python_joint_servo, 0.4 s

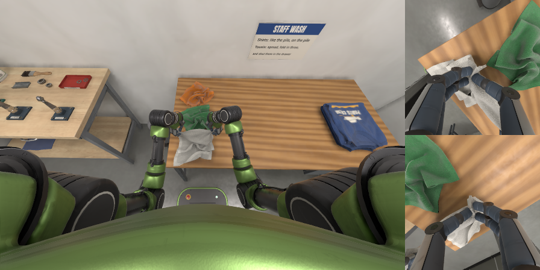R joints -15 3 117 23 -86 148, 482 -65 957, 0 0 -100, -60 -80 0, 1, tips 0 -9 143, 12 8 145, -12 10 145. L joints -7 -2 122 17 -83 157, 481 138 957, 0 0 -100, 83 -56 0, 0, tips 0 7 141, 12 -8 144, -12 -13 146. Torso joints 678. Base. Head 0 63. Camera 96 0 1663, 45 0 -89, 0 -100 0
right.servo_j([-0.270, 0.044, 2.037, 0.405, -1.500, 2.578])
right.gripper.move(0.001)
right.move_thumb(0.000, -0.009, 0.143)
right.move_index(0.012, 0.008, 0.145)
right.move_middle(-0.012, 0.010, 0.145)
left.servo_j([-0.130, -0.030, 2.122, 0.290, -1.449, 2.740])
left.gripper.move(0.000)
left.move_thumb(0.000, 0.007, 0.141)
left.move_index(0.012, -0.008, 0.144)
left.move_middle(-0.012, -0.013, 0.146)
torso.move(0.678)
base.move(0.000, 0.000, 0.000)
head.move(-0.002, 1.099)

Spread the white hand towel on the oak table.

right.servo_j([-0.262, 0.048, 2.293, 0.344, -1.650, 2.694])
right.gripper.move(0.000)
right.move_thumb(0.000, 0.009, 0.133)
right.move_index(0.012, -0.005, 0.138)
right.move_middle(-0.012, -0.006, 0.138)
left.servo_j([-0.157, 0.009, 2.338, 0.306, -1.630, 2.752])
left.move_thumb(0.000, -0.008, 0.133)
left.move_index(0.012, 0.005, 0.138)
left.move_middle(-0.012, 0.005, 0.138)
